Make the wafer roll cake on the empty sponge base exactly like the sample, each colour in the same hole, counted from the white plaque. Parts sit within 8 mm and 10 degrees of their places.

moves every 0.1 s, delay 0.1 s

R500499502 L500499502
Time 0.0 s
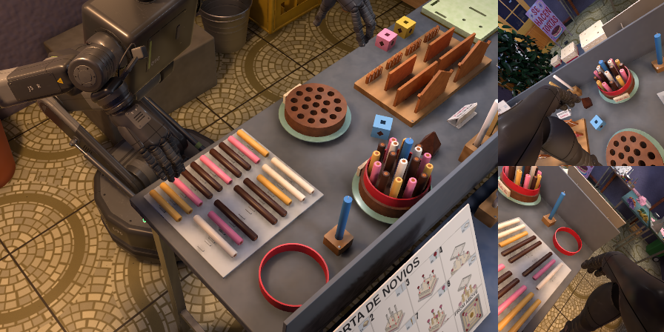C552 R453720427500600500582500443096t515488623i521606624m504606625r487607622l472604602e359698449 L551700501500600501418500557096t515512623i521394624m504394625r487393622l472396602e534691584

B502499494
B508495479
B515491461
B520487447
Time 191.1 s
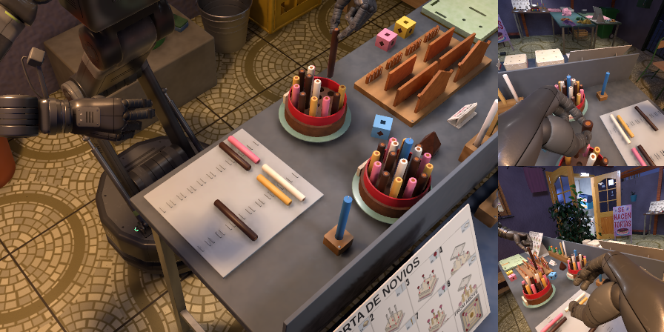C552 R447694436547561564588472462024t515527624i523566626m507566625r490540566l479539560e343706449 L551705505451578461438501578002t515465624i516442625m507455563r490457556l478458551e540693616

Lt501490497l501501501
hold
hold
Ll501501501
hold
Ll501501501
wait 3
L500507501501500501500
L501516501
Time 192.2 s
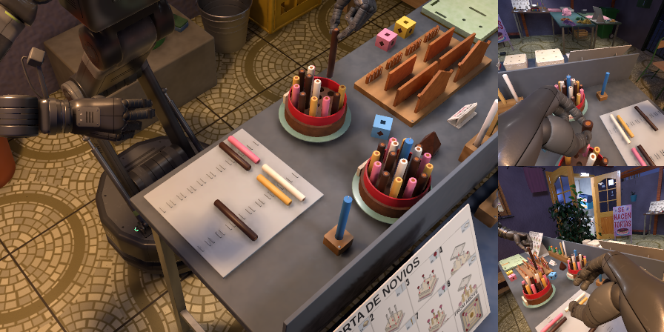C552 R447694436547561564588472462024t515527624i523566626m507566625r490540566l479539560e343706449 L551705505451578461438501578002t516465624i516442625m507455563r490457556l479461552e540693616

L501528501502500500500
L501534500502500500500
L500541500
L500542500
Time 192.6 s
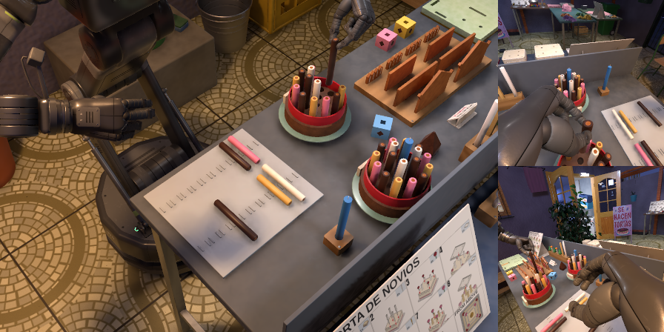C552 R447694436547561564588472462024t515527624i523566626m507566625r490540566l479539560e343706449 L552714505450578462438498578002t516465624i516442625m507455563r490457556l479461552e540695616

L500538501
L500532501
L500524500e498504501
L499519500
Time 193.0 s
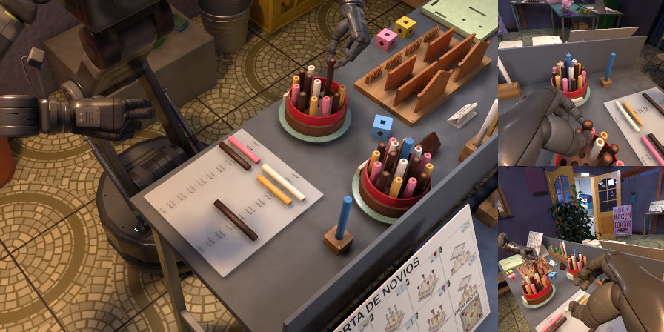C552 R447694436547561564588472462024t515527624i523566626m507566625r490540566l479539560e343706449 L552729505450578463438498578002t516465624i516442625m507455563r490457556l479461552e538700617

L500513500
L500511501
L500509501
L500510501
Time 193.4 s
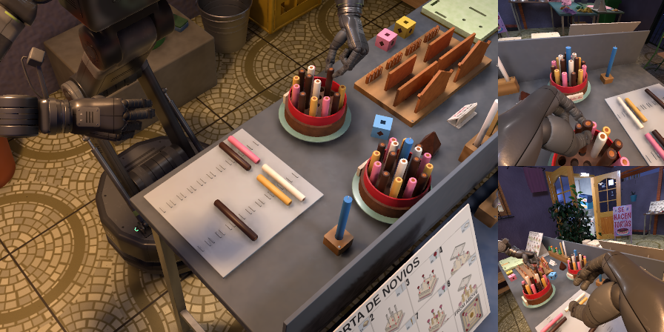C552 R447694436547561564588472462024t515527624i523566626m507566625r490540566l479539560e342705449 L552735505450578463438498578002t516465624i516442625m507455563r490457556l479461552e537701617

L500511500
L500513500
L499514500
L499513501
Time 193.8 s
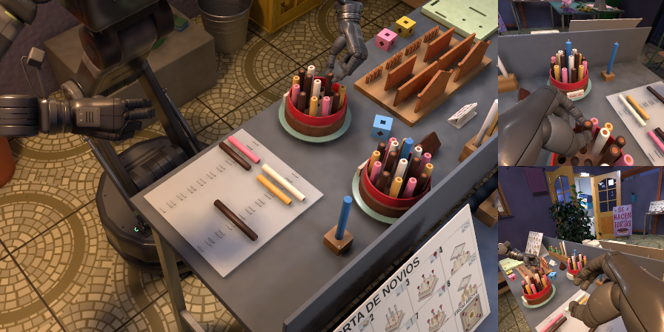C552 R447694436547561564588472462024t515527624i523566626m507566625r490540566l479539560e342705449 L552739505450578463438498578002t516465624i516442625m507455563r490457556l479461552e537702617

L500508500
L500503500
hold
hold
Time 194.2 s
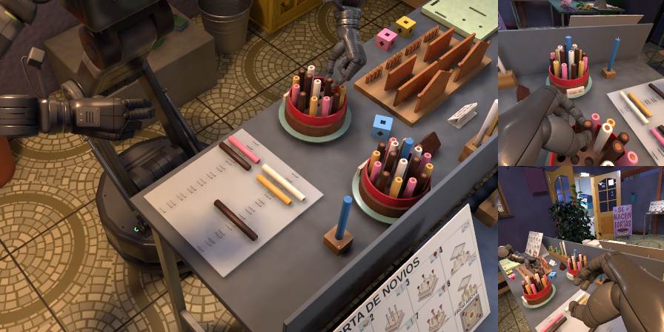C552 R447694436547561564588472462024t515527624i523566626m507566625r490540566l479539560e342705449 L552743505450578463438498578002t516465624i516442625m507455563r490457556l479461552e536704617

Lt501492498i501508498l500501501
L500498501t500497499i500503499l500500501
Lt500501500i500499500l500499500
Lt500501500i500499500l500499500
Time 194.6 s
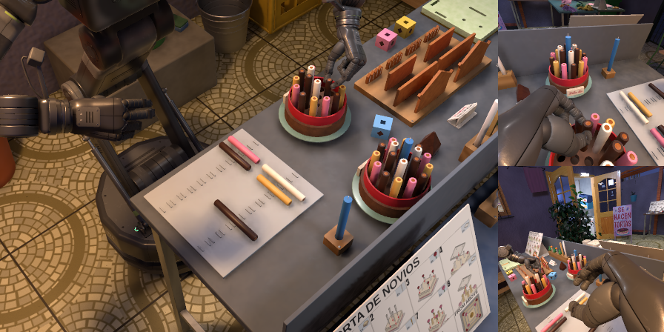C552 R447694436547561564588472462024t515527624i523566626m507566625r490540566l479539560e342705449 L552743505450578463438498578003t515466624i516441625m507455563r490457556l479461553e536704617

Lt500502500i500498500
L500498500t500502500i500498500
L500490500t500504500i500496500
L499481500t500503500i500497500
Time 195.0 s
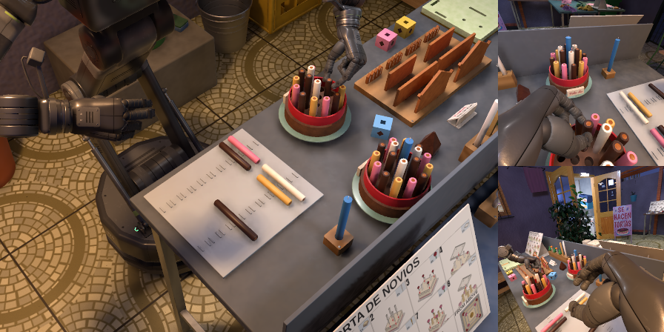C552 R447694436547561564588472462024t515527624i523566626m507566625r490540566l479539560e342705449 L552743505450578463438498578007t515469624i516439625m507455563r490457556l478460553e536704617

L497474498500502497500i499497500m500502503r500501502l500500502
L494474495500504494500m500501504r500502506l500500503
L488479488500508489500m500501508r500501504
L483486482499511484500i500499500r500501503
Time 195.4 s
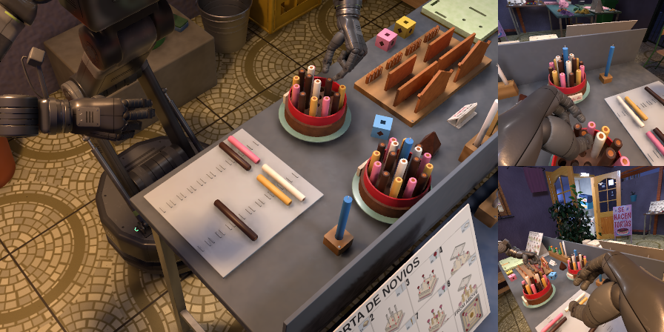C552 R447694436547561564588472462024t515527624i523566626m507566625r490540566l479539560e342705449 L551734504453581464440501580010t515471624i515435626m507456566r490459560l478460555e537701617

L477493476499515478500m500500503r500500502l500500502
L475497475499517476500m500500502
L473501473499518474500m500500502r500500502
L473504474499518474500r500500502l501500502
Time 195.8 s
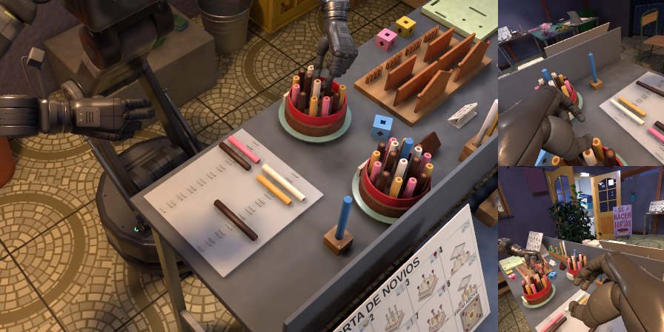C552 R447694436547561564588472462024t515527624i523566626m507566625r490540566l479539560e342705449 L543732495471591471460516590011t515471624i515434626m507457571r490459562l478460557e539703610

L472508473499518474500m500500502r500500502
L472511474499518474500r500500502
L472515474499518474500l500500501
L473518475499518474500m499500501r500501501l500501501e498510473
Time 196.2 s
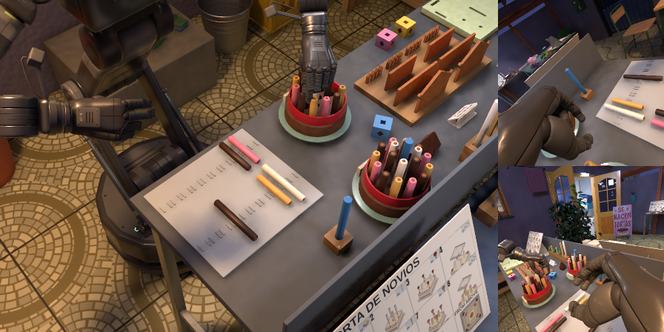C552 R447694436547561564588472462024t515527624i523566626m507566625r490540566l479539560e342705449 L534735486494596474486525596011t515471624i515434626m507457573r490459565l479460559e539707600

L473521475499517475500r500501501
L473523475499517475500
L473528475499518475500
L474530476499518474500
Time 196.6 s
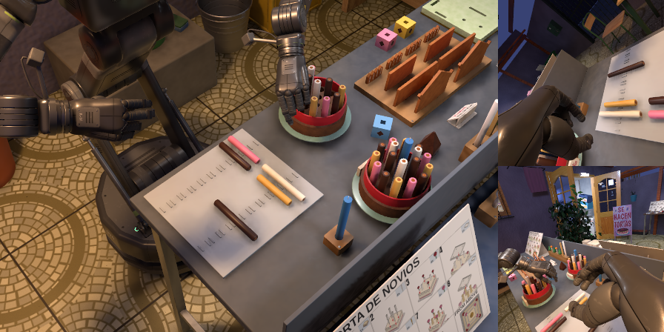C552 R447694436547561564588472462024t515527624i523566626m507566625r490540566l479539560e342705450 L524744475523593470522525594011t515471624i516434626m506457574r490460566l478461560e538712589

L474533477499518474500
L474535477499518474500
L476536477499517475500
L476536478499517476500
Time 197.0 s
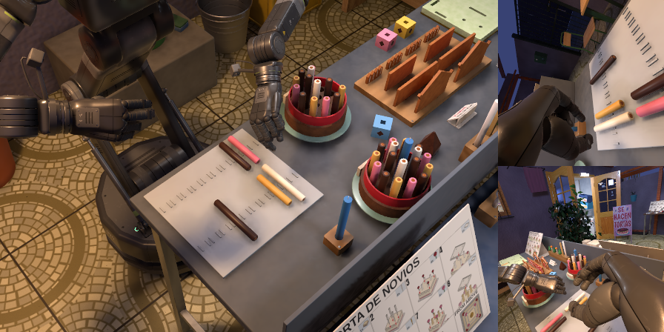C552 R447694436547561564588472462024t515527624i523566626m507566625r490540566l479539560e342705450 L515757465545580461551513585011t515471624i516434626m506457574r490460566l478461560e533718579

L479533481499515479500
L482528484499513483500
L488522489499509488500
L492517494499505492500
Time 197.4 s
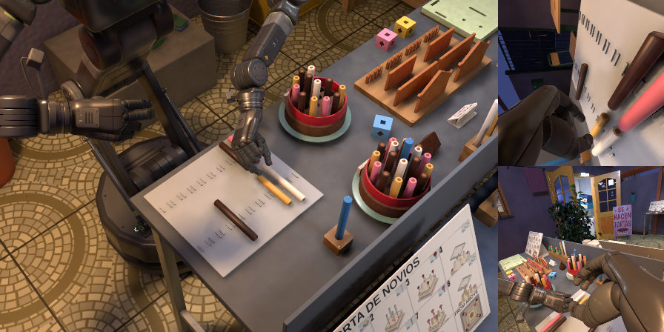C552 R447694436547561564588472462024t515527624i523566626m507566625r490540566l479539560e342705449 L507769457556566450568498574011t515471624i516434626m506457574r490460566l478461560e527724570

L497510498
L499504500500501499500
hold
hold
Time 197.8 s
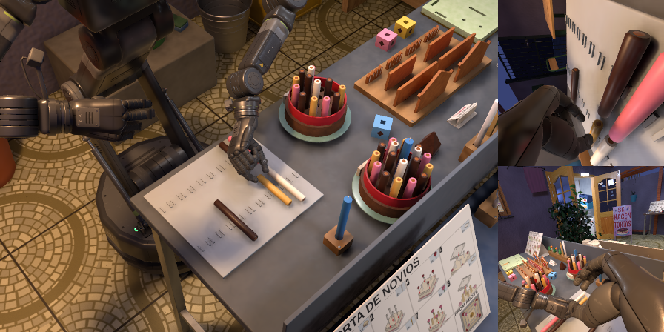C552 R447694436547561564588472462024t515527624i523566626m507566625r490540566l479539560e343705449 L506772456558563448570495571011t515471624i516434626m506457574r490460566l478461560e525726568

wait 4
L501498502
hold
hold
hold
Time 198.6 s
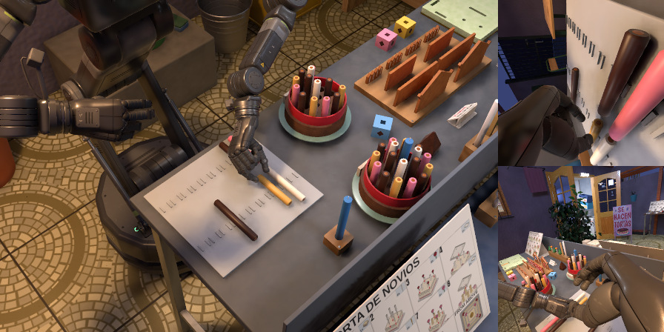C552 R447694436547561564588472462024t515527624i523566626m507566625r490540566l479539560e343705449 L506772456558563448570495571011t515471624i516434626m506457574r490460566l478461560e525726568

L500503501
L500508501
L499511501500499500500
L499510500
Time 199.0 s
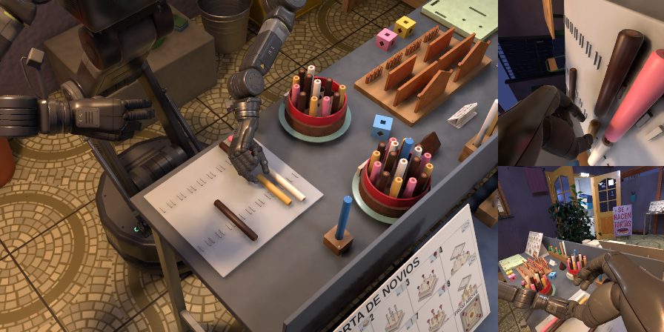C552 R447694436547561564588472462024t515527624i523566626m507566625r490540566l479539560e343705449 L506774456558563448570495571011t515471624i516434626m506457574r490460566l478461560e525726568

L499507501
hold
hold
hold
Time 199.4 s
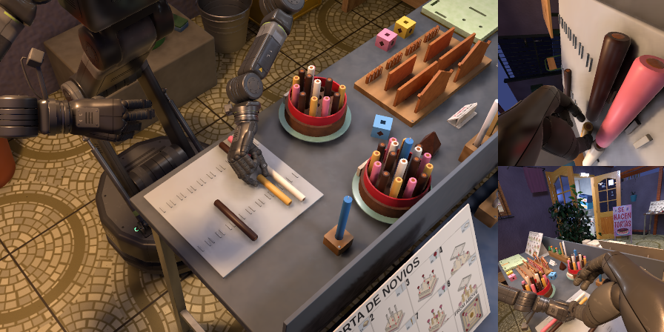C552 R447694436547561564588472462024t515527624i523566626m507566625r490540566l479539560e343705449 L506777456558563449569495572011t515472624i516434626m506457574r490460566l478461560e523728568

Lt500501500
Lt500498500i500503500
L501499500t500495500i500505500
Li500505500
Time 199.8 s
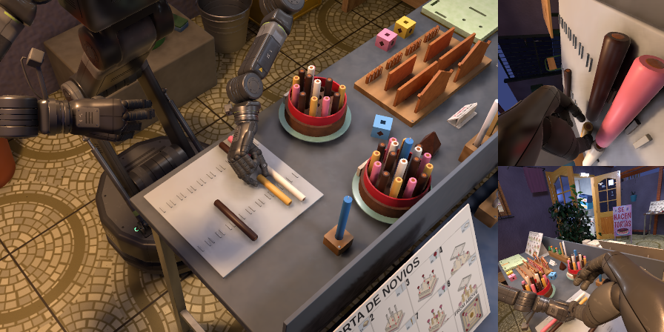C552 R447694436547561564588472462024t515527624i523566626m507566625r490540566l479539560e343705449 L506777456558563449569495572010t515471624i516435626m506457574r490460566l478461560e523728569

Lt500496500i500506500
Lt500501500i500504500
Lt500496499i500505498
Lt501491498i501508497m500500497r500500497l501499498
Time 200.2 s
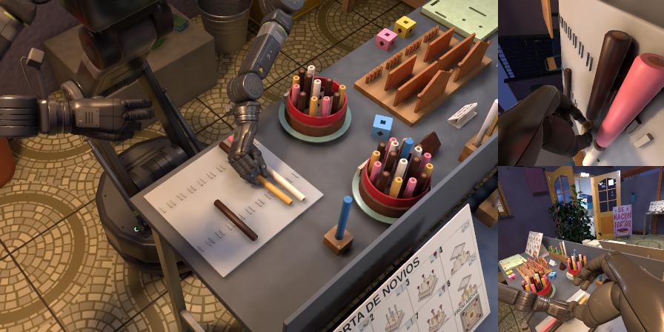C552 R447694436547561564588472462024t515527624i523566626m507566625r490540566l479539560e343705449 L506777456558563449569495572006t515469625i515440626m506457574r490460566l478461560e523728568

Lt501488497i501508497
Lt501488496i501509497r500500497l501499497
Lm501500497r500500497l501500497
Li502510497m500500497r500500497
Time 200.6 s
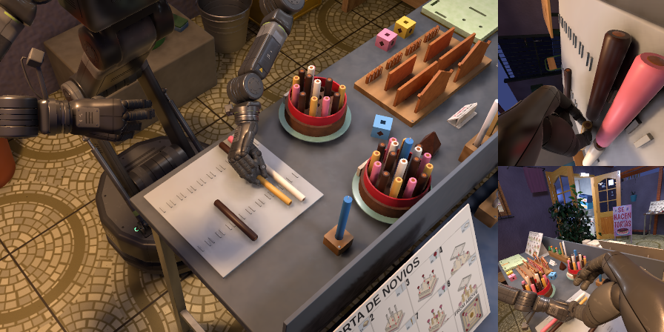C552 R447694436547561564588472462024t515527624i523566626m507566625r490540566l479539560e343705449 L506777456558563449569495572003t515467624i516441625m506457572r490460563l479460557e523728568

Lm500500497r500500497l500500498
L500498501i502511497m500500497r500500497l500500498
L500491501t500490497m500500497l500500498
L501482502m500500497r500499497l500499498
